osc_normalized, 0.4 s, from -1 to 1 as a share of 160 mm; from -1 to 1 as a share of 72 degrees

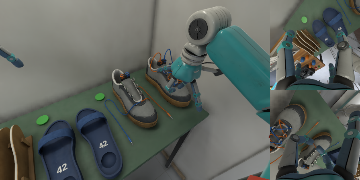R 316 -348 154, 12 0 -99, 8 100 1, 15, tips 0 -14 111, 96 0 108, 0 14 111, -96 0 108. L 479 88 312, 0 0 -100, 0 -100 0, 126, tips 0 73 123, 73 0 123, 0 -73 123, -73 0 123. Base. Head -36 44. Camera 142 -48 462, 58 -42 -70, -59 -81 0

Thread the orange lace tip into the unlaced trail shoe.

[0.024, -0.008, -0.515, 0.000, 0.079, -0.007, 0.77, 0.000, 0.000, 0.000, 0.000, 0.000, 0.000, 0.000, 0.000, 0.000, 0.000, 0.000, 0.000, 0.000, 0.000, 0.000, 0.000, 0.000, 0.000, -1.00, 0.000, 0.000, 0.000, 0.000, 0.000, 0.000, 0.000, 0.000, 0.000, 0.000, 0.000, 0.000, 0.000, 0.000, 0.000, 0.000, 0.000]
